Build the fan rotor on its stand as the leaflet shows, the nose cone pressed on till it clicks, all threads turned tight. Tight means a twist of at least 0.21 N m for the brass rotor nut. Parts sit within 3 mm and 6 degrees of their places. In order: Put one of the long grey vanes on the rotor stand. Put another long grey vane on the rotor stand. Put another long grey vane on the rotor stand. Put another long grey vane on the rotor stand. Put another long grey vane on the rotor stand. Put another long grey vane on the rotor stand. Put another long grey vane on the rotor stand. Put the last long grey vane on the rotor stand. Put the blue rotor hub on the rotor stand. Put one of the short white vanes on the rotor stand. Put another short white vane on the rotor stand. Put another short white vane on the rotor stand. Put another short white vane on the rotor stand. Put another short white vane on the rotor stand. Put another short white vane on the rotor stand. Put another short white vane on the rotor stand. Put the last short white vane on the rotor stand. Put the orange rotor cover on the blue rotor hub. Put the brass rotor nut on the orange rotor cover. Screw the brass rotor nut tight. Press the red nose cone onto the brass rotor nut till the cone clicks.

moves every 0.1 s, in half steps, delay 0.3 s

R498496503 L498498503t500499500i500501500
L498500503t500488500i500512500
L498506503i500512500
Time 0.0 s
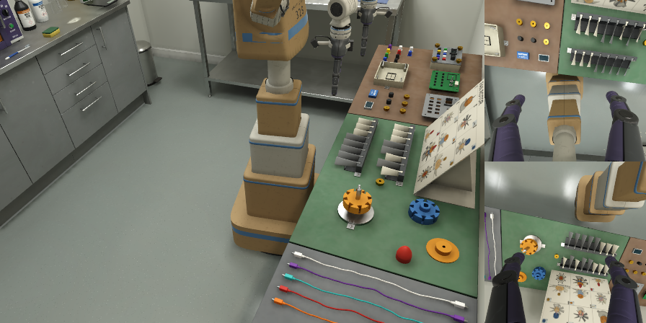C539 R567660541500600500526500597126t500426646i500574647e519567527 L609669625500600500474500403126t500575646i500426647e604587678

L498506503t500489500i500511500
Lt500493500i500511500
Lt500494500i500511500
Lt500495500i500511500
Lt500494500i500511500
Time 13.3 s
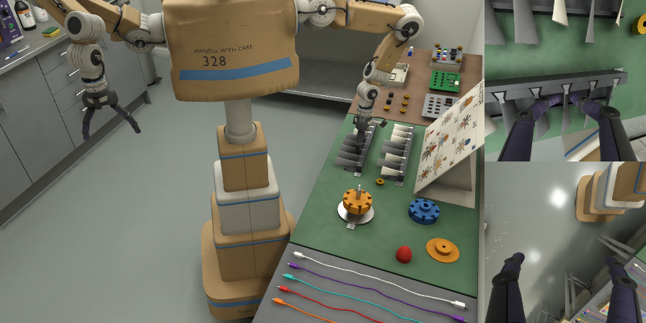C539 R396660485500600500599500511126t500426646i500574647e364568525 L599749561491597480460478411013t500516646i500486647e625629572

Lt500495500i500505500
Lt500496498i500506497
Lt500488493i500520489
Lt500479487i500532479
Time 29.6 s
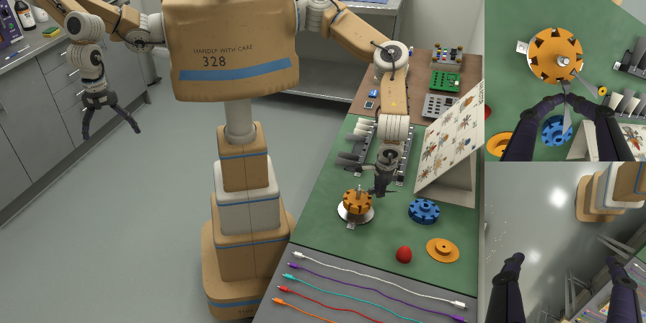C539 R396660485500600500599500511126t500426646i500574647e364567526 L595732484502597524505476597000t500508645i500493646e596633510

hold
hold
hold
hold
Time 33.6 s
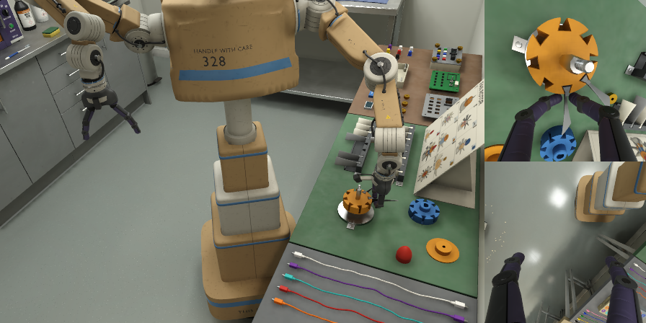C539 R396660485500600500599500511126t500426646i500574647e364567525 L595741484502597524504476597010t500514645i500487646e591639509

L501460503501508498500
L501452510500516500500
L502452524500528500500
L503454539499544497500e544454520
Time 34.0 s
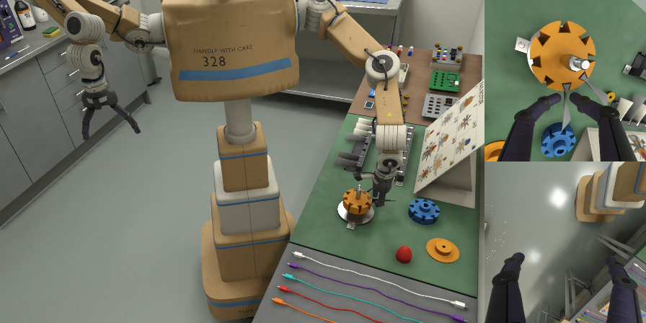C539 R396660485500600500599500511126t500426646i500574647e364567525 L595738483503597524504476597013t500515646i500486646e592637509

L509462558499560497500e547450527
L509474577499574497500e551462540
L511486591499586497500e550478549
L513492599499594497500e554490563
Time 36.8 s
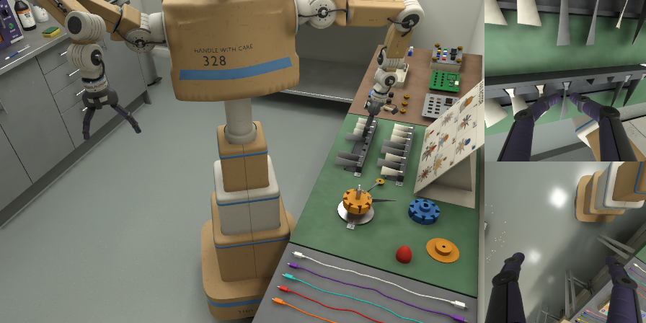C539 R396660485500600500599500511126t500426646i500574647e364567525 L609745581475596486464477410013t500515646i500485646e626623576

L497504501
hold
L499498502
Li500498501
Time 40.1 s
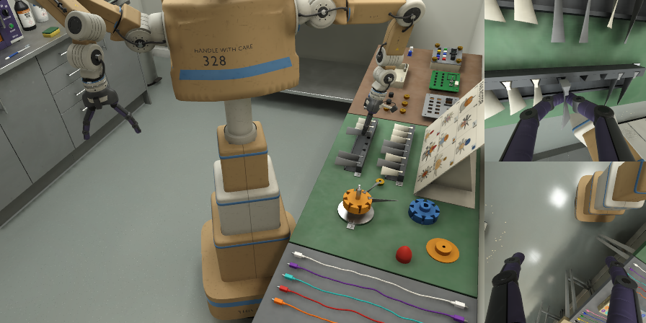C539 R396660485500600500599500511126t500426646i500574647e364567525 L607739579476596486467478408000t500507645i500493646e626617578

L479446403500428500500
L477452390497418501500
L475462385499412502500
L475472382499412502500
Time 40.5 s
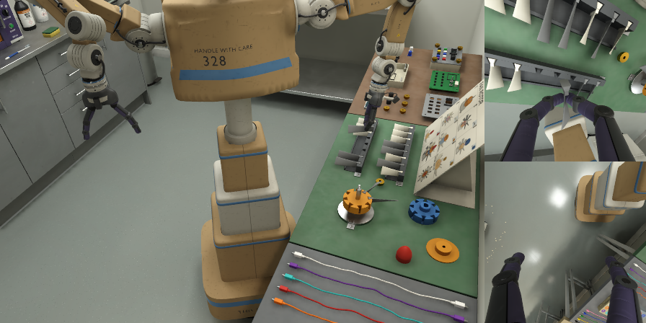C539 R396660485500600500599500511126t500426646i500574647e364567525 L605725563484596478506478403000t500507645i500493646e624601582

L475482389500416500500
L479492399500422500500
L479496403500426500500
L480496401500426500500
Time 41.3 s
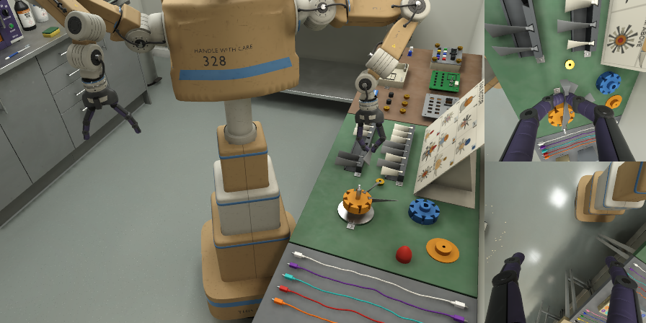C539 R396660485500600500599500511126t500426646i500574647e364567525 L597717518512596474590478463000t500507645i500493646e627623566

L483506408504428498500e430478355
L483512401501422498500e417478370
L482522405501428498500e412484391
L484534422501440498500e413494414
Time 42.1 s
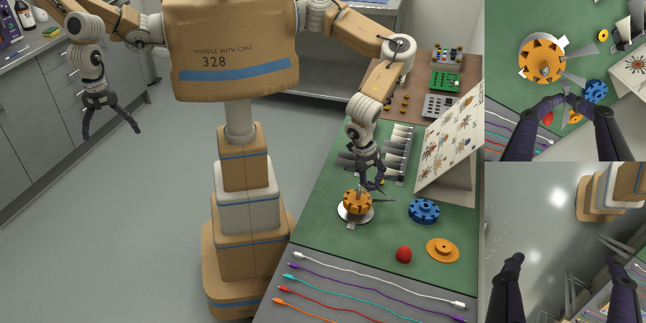C539 R396660485500600500599500511126t500426646i500574647e364567526 L590724477530595500576476560000t500507645i500493646e596629509

L501522503
L501512503
L501504503
hold
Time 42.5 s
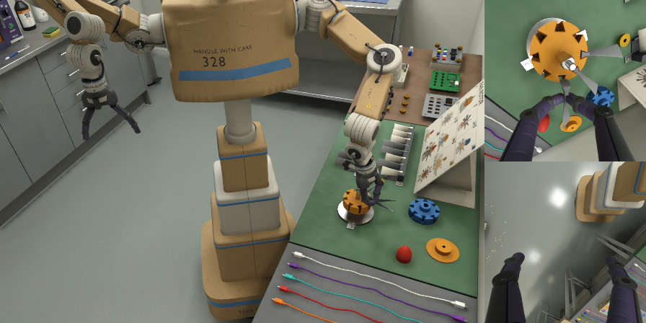C539 R396660485500600500599500511126t500426646i500574647e364568526 L590732473530595503569476568000t500507645i500493646e591633507

hold
hold
hold
hold
hold
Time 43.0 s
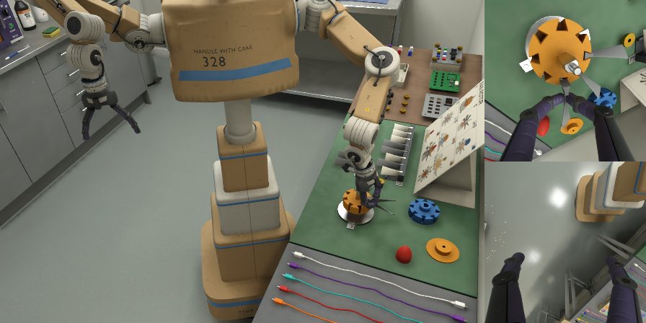C539 R396660485500600500599500511126t500426646i500574647e364568526 L590734474530595503569476568000t500507645i500493646e591634507

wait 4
L502498504
L505498503501502503500
L503502502
L502506501
L501508503
L500508504
L500508504
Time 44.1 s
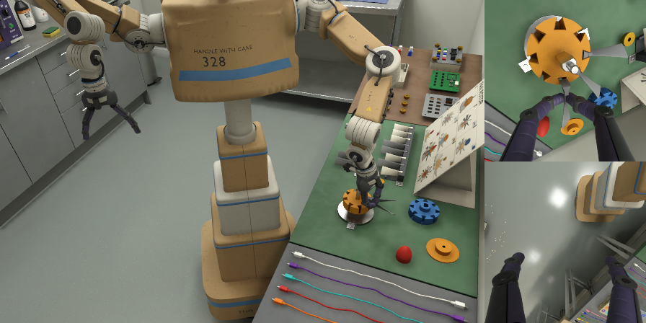C539 R396660485500600500599500511126t500426646i500574647e364568526 L590734473529596503570477568000t500507645i500493646e591634507

L500508504
L501508503
L501510503
L501510503
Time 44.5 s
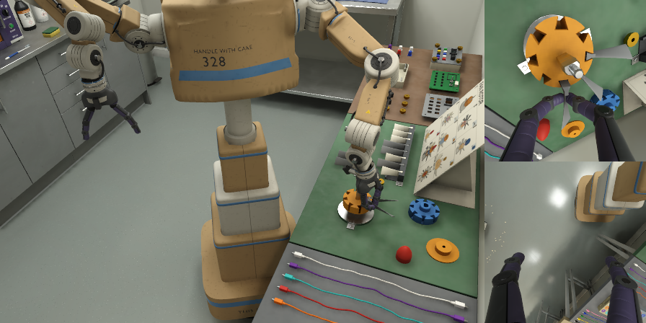C539 R396660485500600500599500511126t500426646i500574647e364568526 L590736474529596503570477568000t500507645i500493646e591635507

L501510503
L501508503
L501508503
hold
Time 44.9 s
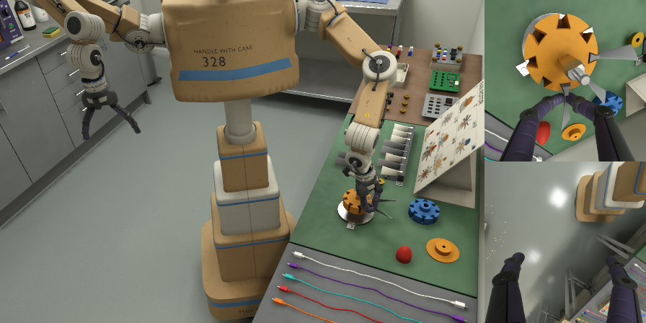C539 R396660485500600500599500511126t500426646i500574647e364568526 L590739474529596503570477568000t500507645i500493646e589637507

hold
hold
Lt500488494i500519490
Lt500501500i500501500
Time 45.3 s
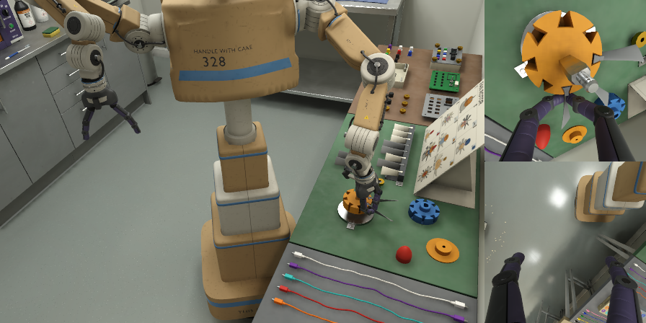C539 R396660485500600500599500511126t500426646i500574647e364568526 L590741474529596503570477568000t500507645i500493646e589638507

Lt500502500i500498500
Lt500504500i500496500
Lt500505500i500494500
Lt500506500i500494500
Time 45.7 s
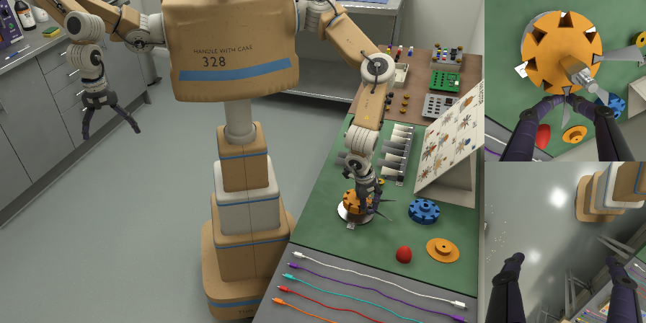C539 R396660485500600500599500511126t500426646i500574647e364568526 L590741474529596503570477568001t500509646i500491647e589638507

Lt500503500i500496500
Li500499500
L499496502
L498492503
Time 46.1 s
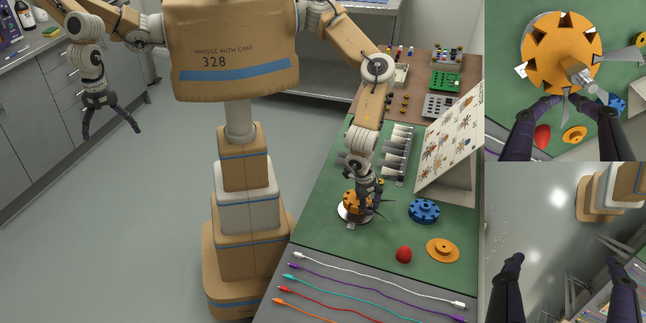C539 R396660485500600500599500511126t500426646i500574647e364568526 L590741474529596503570477568013t500515646i500486647e589638507

L496482502
L495472502
L495456502500502500500
L494438503502506501500
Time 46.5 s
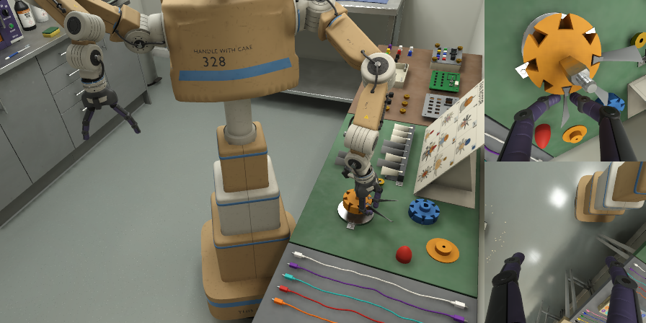C539 R396660485500600500599500511126t500426646i500574647e364568526 L590740474529596503570477568013t500515646i500485647e589638507

L493424508502512501500e522446498
L497420517502522501500e529432502
L500426532502536501500e537426512
L504436550503550502500e547436527
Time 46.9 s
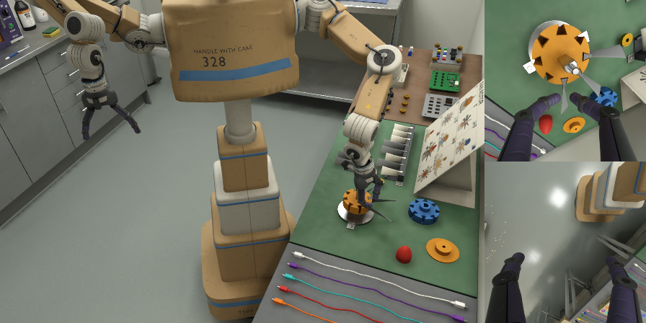C539 R396660485500600500599500511126t500426646i500574647e364567526 L588728474529596501573477564013t500515646i500485647e594629507

L509452569506564501500e558456544
L512472585506578501500e562474561
L514486597506588501500e573492583
L515494607509594500500e578506602
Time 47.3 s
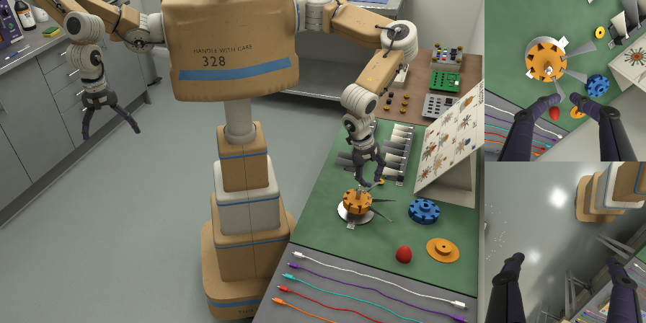C539 R396660485500600500599500511126t500426646i500574647e364567525 L589714484527596493591477533013t500515646i500485647e605616514

L518498607507596499500
L518502607507598499500
L517504604506596497500
L518512598505592496500
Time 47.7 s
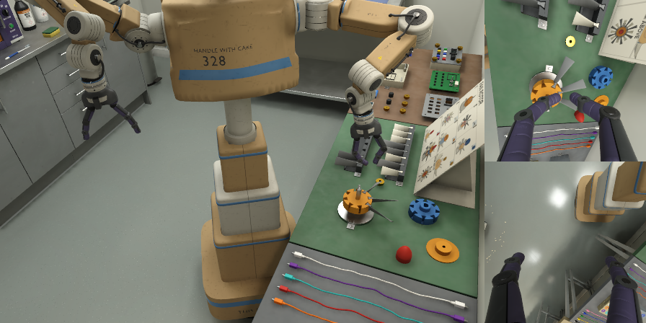C539 R396660485500600500599500511126t500426646i500574647e364567525 L591712505518597482592477467013t500515646i500485647e620616536

L516522594503588495500
L510532588502584497500
L507544585502582497500e489478584
L507558585500582496500e497476533
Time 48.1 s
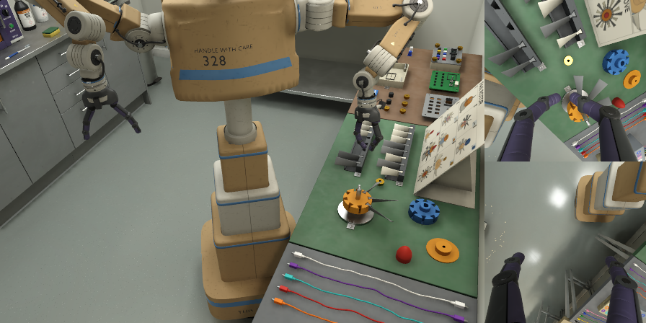C539 R396660486500600500599500511126t500426646i500574647e364567525 L594715524507597478556477420013t500515646i500485647e627618564

L507568582498580495500e503490490
L504570571498570495500e506514469
L499564555498554496500e508534458
L496560539497540498500
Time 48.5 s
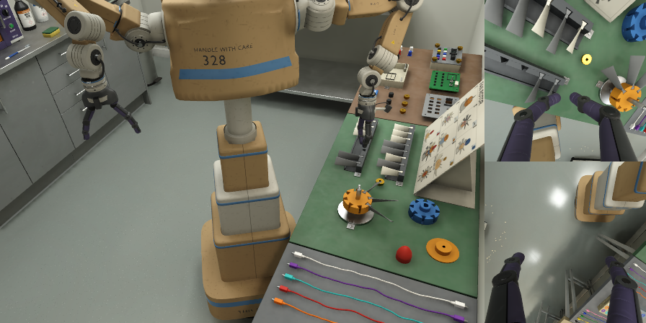C539 R396660485500600500599500511126t500426646i500574647e364567525 L596726542497598478500478402013t500515646i500485647e625614583

L495554525498528499500
L495542509500514500500
L496532500500504500500
L495524497
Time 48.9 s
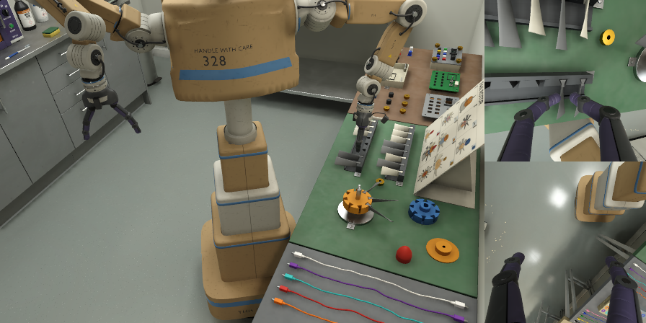C539 R396660485500600500599500511126t500426646i500574647e364567525 L595742553491597479462477410013t500515646i500485647e626622573

L495518497
L497512498e497516498
L498506499
hold
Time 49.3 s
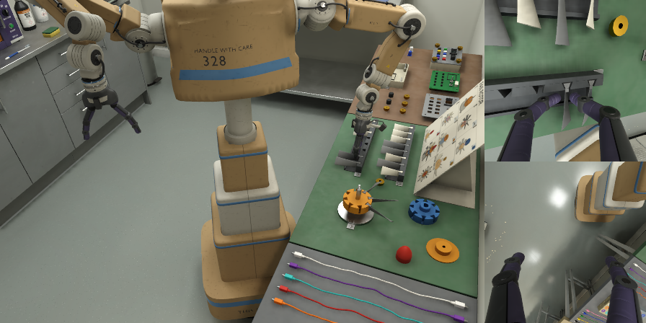C539 R396660485500600500599500511126t500426646i500574647e364567525 L595747552490597480460477411013t500515646i500485647e626627569

hold
hold
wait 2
L497498501
hold
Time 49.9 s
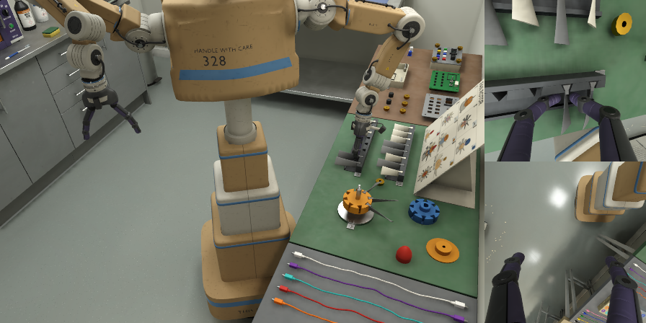C539 R396660485500600500599500511126t500426646i500574647e364567525 L594749552490597480460477411013t500515646i500485647e625629569

hold
Li500501500
Lt500496500i500505500
hold
Li500505500
Lt500496501i500505500
Li500505500
Lt500498500i500505500
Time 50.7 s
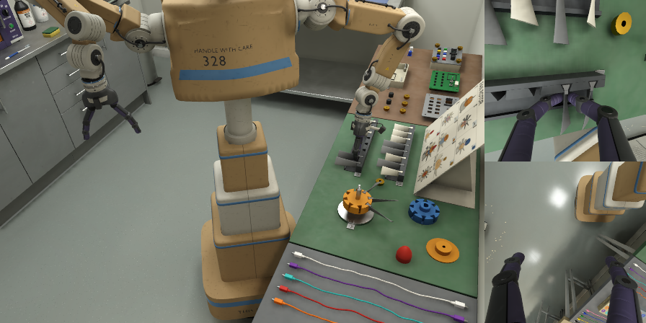C539 R396660485500600500599500511126t500426646i500574647e364567525 L594749552490597480460477411005t500511646i500490647e625629569

Lt500491495i500515493
Lt500482489i500527483
Lt500476485i500534475
Lt500477486i500533477
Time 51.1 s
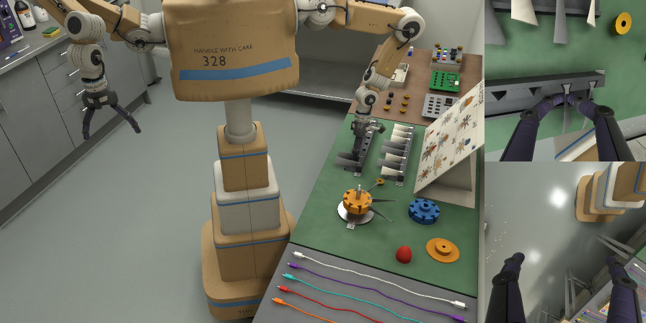C539 R396660485500600500599500511126t500426646i500574647e364567525 L594749552490597480460477411002t500510647i500492648e625629569

L499494502t500477487i500534477
L499490502
L499482502
L499474502
L500462500
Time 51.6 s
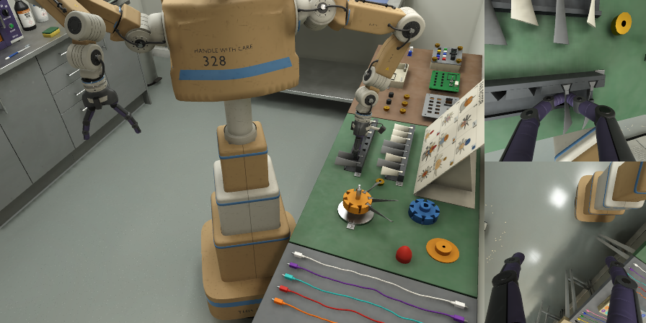C539 R396660485500600500599500511126t500426646i500574647e364567525 L594749552490597480460477411000t500508645i500494646e625629569

L498450495500498500500
L497440485500490500500
L497432473500480500500
L493430455500468500500
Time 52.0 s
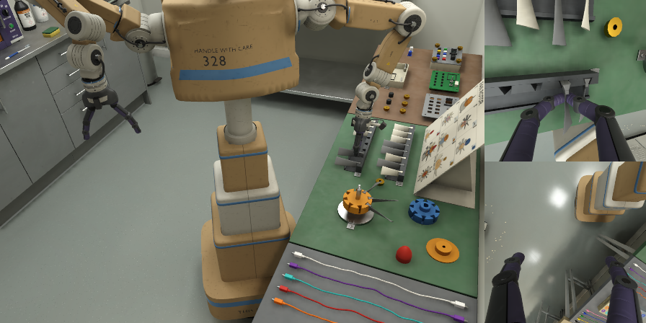C539 R396660485500600500599500511126t500426646i500574647e364567525 L594743552490597480460477411000t500508645i500494646e626624572

L492428438500458500500
L489432422500448500500
L486442411501440503500
L482452402502434501500
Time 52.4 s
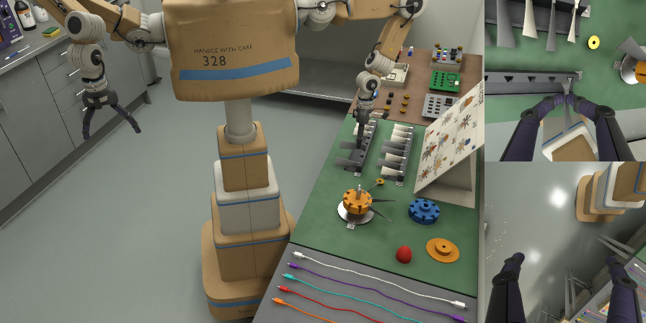C539 R396660485500600500599500511126t500426646i500574647e364567525 L594730545494597478474477406000t500508645i500494646e626614578

L479462399500430500500
L475472394499428497500e481560347
L469484388501422498500e456544321
L466490382501418498500e433514317
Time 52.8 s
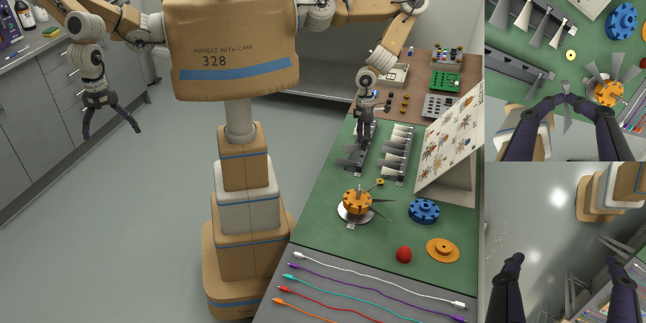C539 R396660485500600500599500511126t500426646i500574647e364567525 L591717526502597478516478404000t500508645i500494646e627618570

L463496378501414498500e417482326
L468502383501418498500e408464354
L473512390501424498500e406470382
L479526408498434499500e411488413
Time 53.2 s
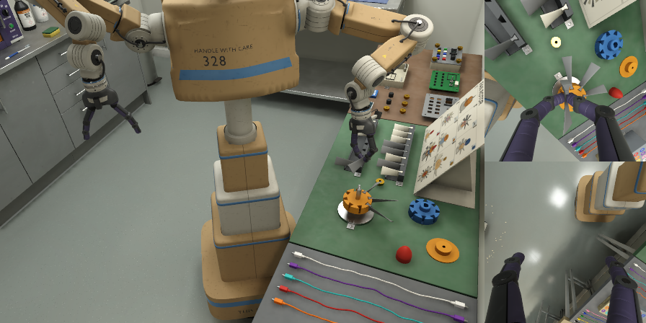C539 R396660485500600500599500511126t500426646i500574647e364567525 L586713502514597482566477428000t500508645i500494646e619626537

L485540429498448499500
L492550449498460499500
L494558469497472501500
L498556487497486501500
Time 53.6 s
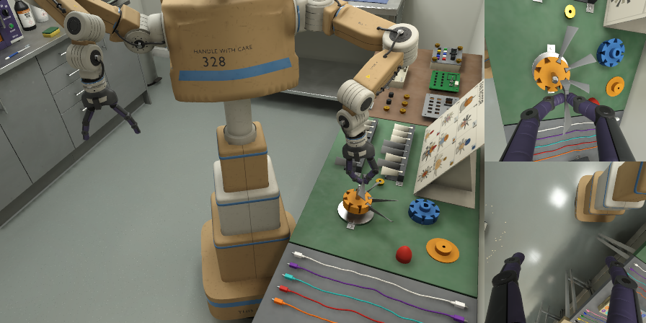C539 R396660485500600500599500511126t500426646i500574647e364567526 L580717478522597493594477474000t500508645i500494646e600621511

L501546498498494499500
L501532503
L501518503
L501508503
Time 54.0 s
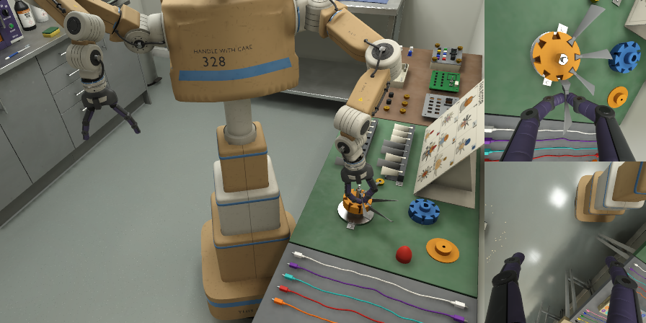C539 R396660485500600500599500511126t500426646i500574647e364567526 L579728470523597498597476495000t500508645i500494646e590629505

hold
hold
hold
hold
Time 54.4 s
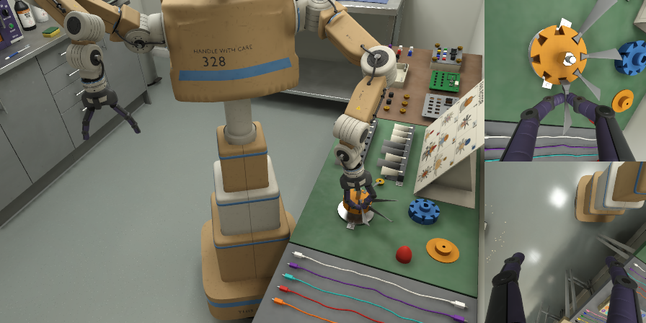C539 R396660485500600500599500511126t500426646i500574647e364567526 L579733469524597498597476496000t500508645i500494646e588632505

L502498504
hold
L502498505
hold
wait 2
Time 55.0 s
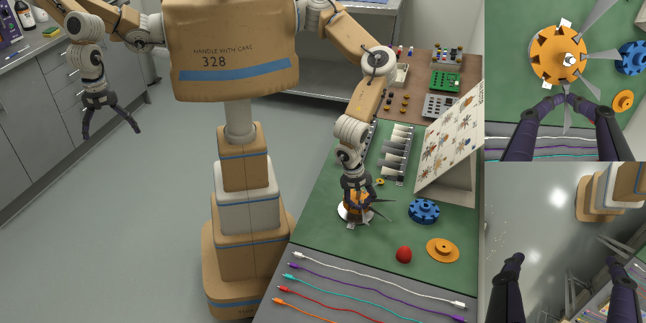C539 R396660485500600500599500511126t500426646i500574647e364567526 L579733470524597497597476496000t500508645i500494646e588632505

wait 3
L500498500
L500500500499502502500
L500502500
L501506503
L501508503
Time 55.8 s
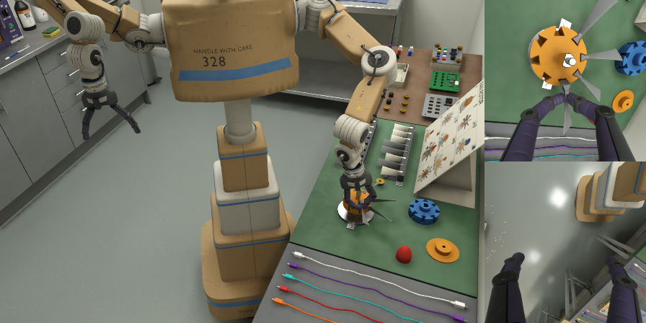C539 R396660485500600500599500511126t500426646i500574647e364567526 L579733470524597497597476496000t500508645i500494646e588632505

L501508503
L502508505
L502510505
L501510503
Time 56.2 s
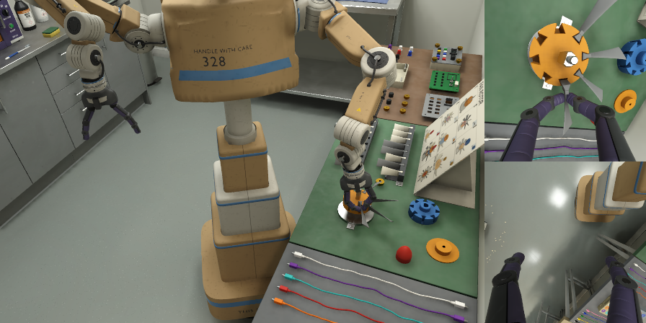C539 R396660485500600500599500511126t500426646i500574647e364567526 L579735469523597497597477495000t500508645i500494646e588633505

L501508503
L501508503
L501508503
L501508503
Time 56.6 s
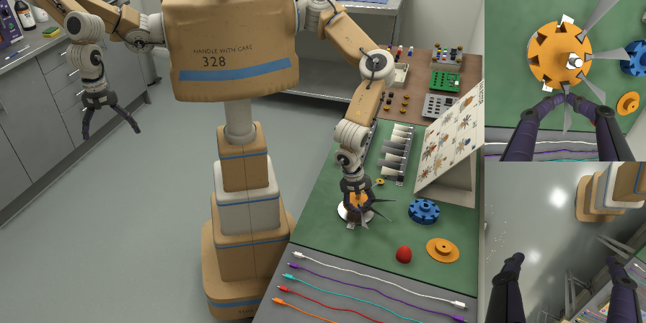C539 R396660485500600500599500511126t500426646i500574647e364567526 L579738470523597497597477495000t500508645i500494646e587635505

L501508503
L501504503
L501500503
hold
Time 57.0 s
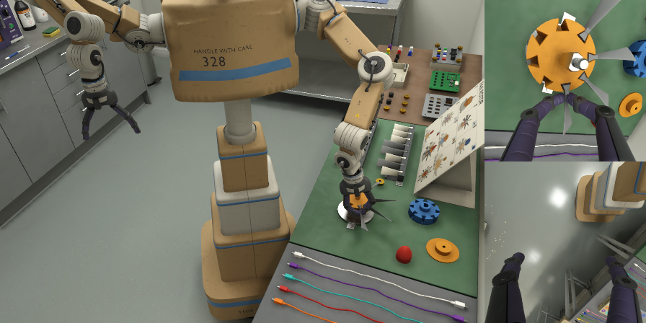C539 R396660485500600500599500511126t500426646i500574647e364567526 L579740470523597497597477495000t500508645i500494646e586636505

hold
Lt500488494i500519490
Lt500499500i500501500
Lt500502500i500498500
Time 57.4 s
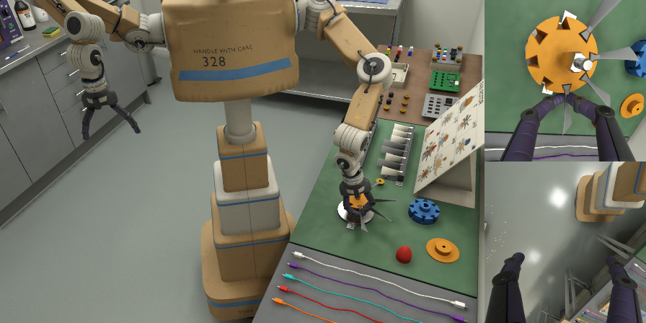C539 R396660485500600500599500511126t500426646i500574647e364567526 L579741470523597497597477495000t500508645i500494646e586637505

L501498503t500504500i500496500
Lt500506500i500493500
Lt500506500i500493500
Lt500502500i500495500
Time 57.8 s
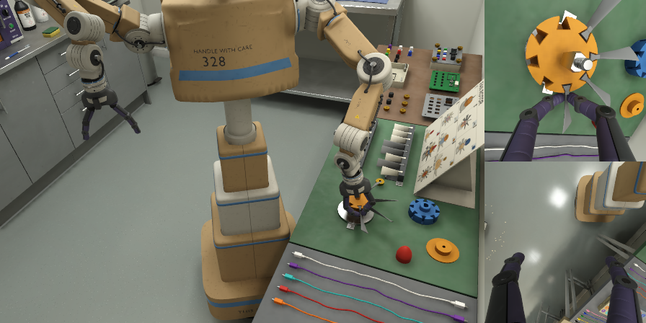C539 R396660485500600500599500511126t500426646i500574647e364567526 L579741470523597497597477495003t500511646i500491647e586637505

Li500498500
L501496503t500499501
L499492502
L498482503
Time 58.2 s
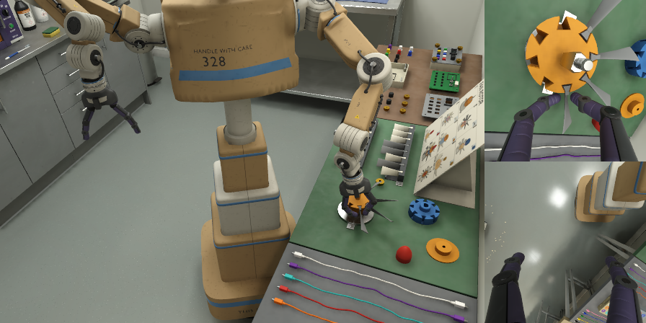C539 R396660485500600500599500511126t500426646i500574647e364567526 L579741470523597497597477495014t500516645i500485647e586637505

L496470502
L495456502500502500500
L495438504500504500500
L497428510500508500500e522448498
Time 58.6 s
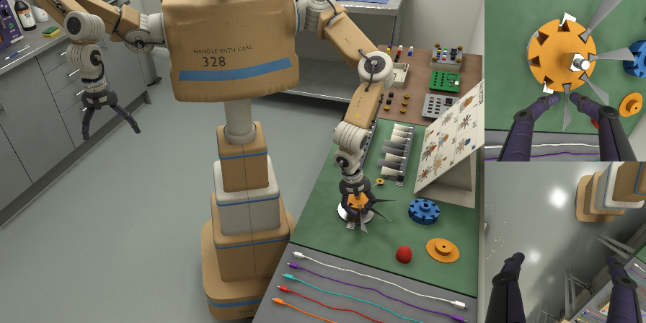C539 R396660485500600500599500511126t500426646i500574647e364567526 L579739470523597497597477495014t500515646i500485647e586636505

L500422521502518501500e531444506
L506426538502530501500e541448516
L510436556500542500500e550446529
L517452576503556499500e560452541
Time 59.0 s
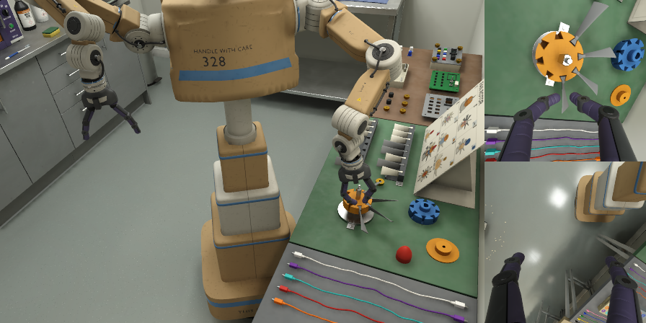C539 R396660485500600500599500511126t500426646i500574647e364567526 L577725471523597495597477490014t500515646i500485647e591628505

L522470595503568499500e568470559
L528486613503580499500e581496587
L528494617502584501500
L529506620502582501500
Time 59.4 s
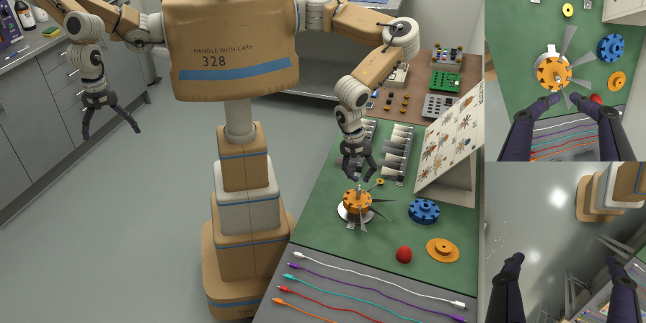C539 R396660485500600500599500511126t500426646i500574647e364568526 L580713487519597486583476450014t500515646i500485647e607615516

L529516615502582501500
L525528611502580501500
L522540604500576500500
L517550592500568500500
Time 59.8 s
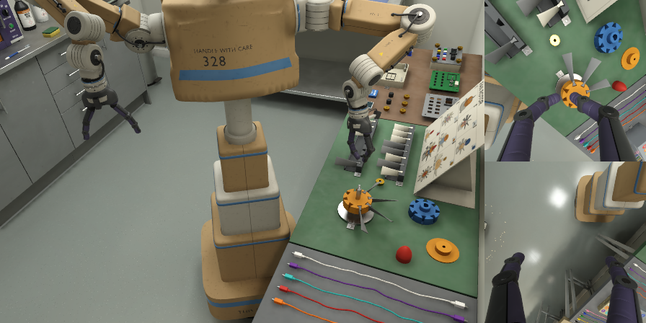C539 R396660485500600500599500511126t500426646i500574647e364567525 L586714511508597479539477411014t500515646i500485647e624618545

L516564585500564500500
L512572576498558499500
L509570560498548499500
L505566549498538499500e496524479
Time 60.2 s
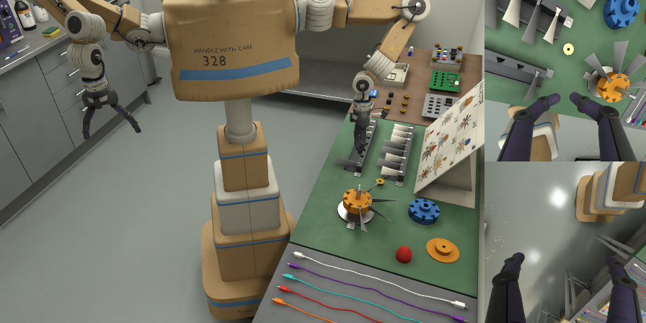C539 R396660486500600500599500511126t500426646i500574647e364567525 L589725532497598478490478403014t500515646i500485647e627619572

L502558533498526499500e497532477
L498550520500516500500e496536479
L494540506499508502500
L494530499
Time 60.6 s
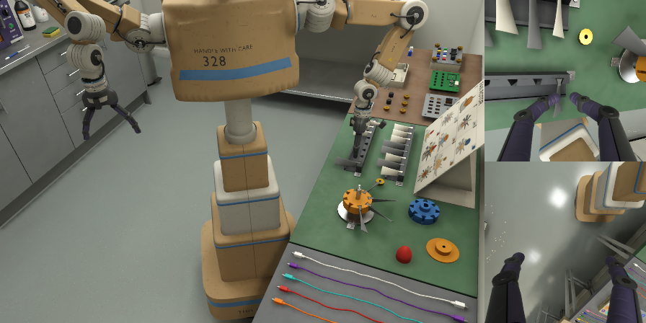C539 R396660485500600500599500511126t500426646i500574647e364567525 L591738542492598479464478409014t500515646i500485647e627622571

L497522498
L498516499
L498508499
L497504501
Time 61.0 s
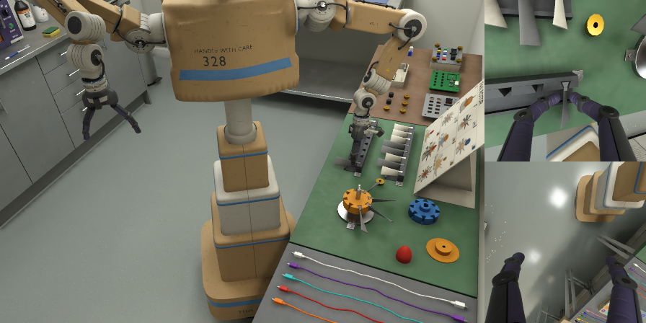C539 R396660485500600500599500511126t500426646i500574647e364567525 L590747543490597479460477411014t500515646i500485647e625630566

hold
hold
hold
Lt500494500i500505500
